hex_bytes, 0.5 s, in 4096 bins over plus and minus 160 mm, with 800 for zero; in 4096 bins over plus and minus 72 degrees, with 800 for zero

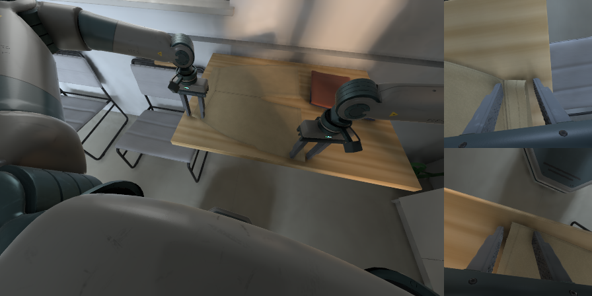R 294 486 263, -1 100 0, -100 -1 7, 52. L -117 485 470, 1 100 0, -98 1 22, 55. Base. Camera 500, 0 86 52, 100 0 0

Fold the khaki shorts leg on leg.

80084780180A805800AE18007BD8038087FE7FFADB800800800
